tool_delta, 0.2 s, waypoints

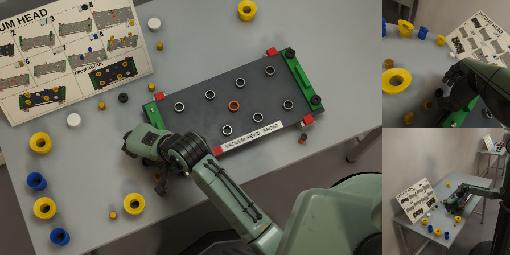R -109 1357 389, 1 100 0, -83 0 56, 44, tips 19 24 148, 31 88 150, 8 88 149, -13 48 79. Base. Camera 2245, 1 94 33, 100 -1 0

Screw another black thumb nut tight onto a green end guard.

R500500504499501499499t500500500m500500500r500500500 B500500500
